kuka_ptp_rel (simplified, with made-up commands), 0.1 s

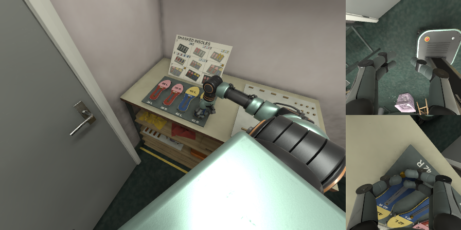R joints -7 59 102 58 -89 -60, 396 -482 883, 0 0 -100, 34 94 0, 4, tips 0 -12 130, 12 11 131, -12 7 130. L joints -38 9 128 0 -92 89, 207 290 774, -3 13 -99, -11 -99 -12, 30, tips 0 24 145, 12 -23 147, -12 -23 147. Torso joints 758. Base. Head -36 52. Camera 113 -45 1512, 50 -36 -79, -59 -81 0

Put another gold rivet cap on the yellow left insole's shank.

R: PTP_REL {A1 2.90, A2 -3.03, A3 -1.35, A4 -2.46, A5 -2.69, A6 0.06}
R: GRIP(0.7)
L: PTP_REL {A1 0.08, A2 0.04, A3 -0.04, A4 0.05, A5 -0.06, A6 0.01}
L: GRIP(30.0)
